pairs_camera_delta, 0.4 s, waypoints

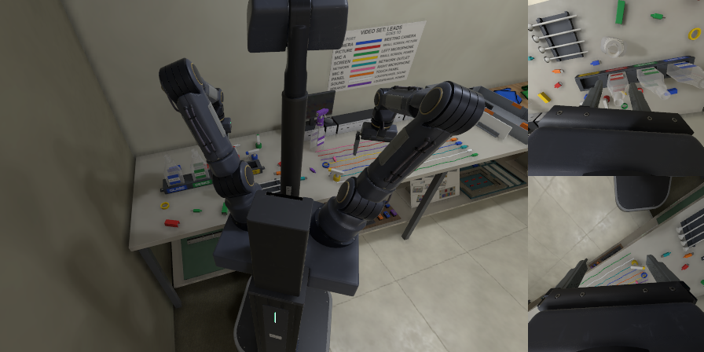R 405 -84 1019, 3 73 69, -97 -14 20, 110. L -189 -138 1183, 3 72 69, -100 4 1, 48. Base. Camera 970, -3 -73 -69

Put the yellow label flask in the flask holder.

R: position x=+0 y=+0 z=+0 rotation rx=+0.1 ry=+0.0 rz=+0.0 | L: position x=+12 y=+59 z=-19 rotation rx=-0.2 ry=+7.0 rz=+6.2 | base forward=+0 left=+0 turn_left=+0.0
